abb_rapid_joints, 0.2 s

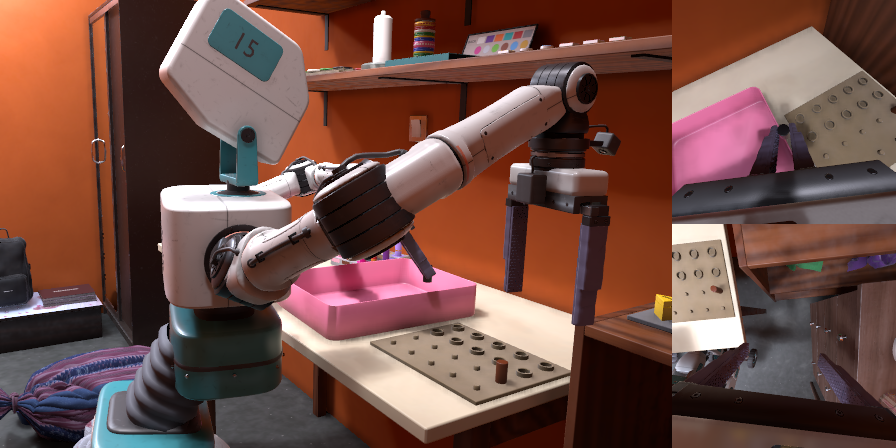R joints 155 64 -129 82 -68 115 -167, 389 -470 246, 0 0 -100, 0 -100 0, 128. L joints 106 37 -87 118 73 -84 73, 507 92 133, 57 -10 -82, -16 -99 0, 20. Torso joints 217. Base. Camera -87 -1075 463, 30 94 -17, 95 -30 2
T_ROB_R: MoveAbsJ [155.4,64.2,-129.3,81.8,-67.9,114.9,-166.8], vmax, fine, tool0;
T_ROB_R: g_MoveTo 128.0;
T_ROB_L: MoveAbsJ [106.1,36.7,-87.4,117.9,73.4,-83.8,73.4], vmax, fine, tool0;
T_ROB_L: g_MoveTo 19.8;
Set_torso [216.9];
Set_base [0.0,0.0,0.0];

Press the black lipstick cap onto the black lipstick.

T_ROB_L: MoveAbsJ [107.2,45.2,-87.9,119.9,74.8,-83.3,69.7], vmax, fine, tool0;
T_ROB_L: g_MoveTo 0.0;
Set_base [0.2,0.0,0.0];
